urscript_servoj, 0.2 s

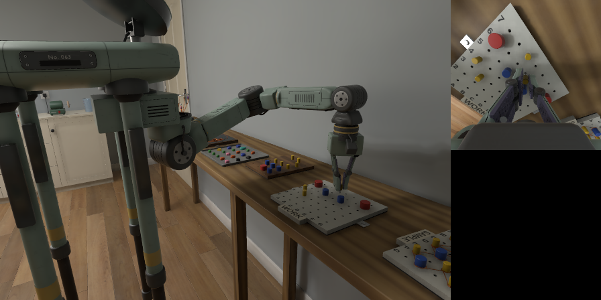R joints -16 108 84 99 71 93 45, 635 -290 57, 0 0 -100, 78 -63 -1, 9. Torso joints 582. Base. Camera 6 -788 383, 44 86 -28, 88 -46 -4
servoj([-0.2857, 1.8900, 1.4747, 1.7223, 1.2363, 1.6172, 0.7877])
rq_move(235)
set_torso([0.582])
set_base([0.000, 0.000, 0.0000])

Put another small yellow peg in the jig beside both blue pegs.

servoj([-0.2889, 1.8814, 1.4835, 1.7319, 1.2456, 1.6076, 0.7851])
rq_move(255)
set_base([0.000, 0.000, 0.0002])
